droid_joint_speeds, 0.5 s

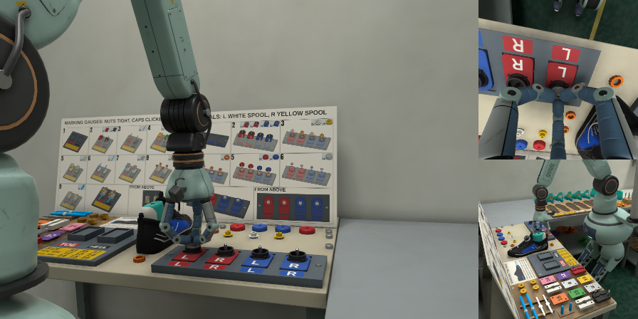R joints 4 26 122 1 22 -75, 385 -26 34, 0 0 -100, 34 94 0, 7, tips 0 -13 132, 10 6 132, -9 5 132. Torso joints 261. Base. Camera -264 -337 265, 95 31 -10, 30 -95 -4

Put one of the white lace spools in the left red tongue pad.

[0.00, 0.02, 0.00, 0.00, -0.02, 0.00, 1.00, 0.000, 0.000, 0.000, 0.000, 0.000, 0.000, 0.000, 0.000, 0.000, 0.000, 0.000, 0.000, 0.000]
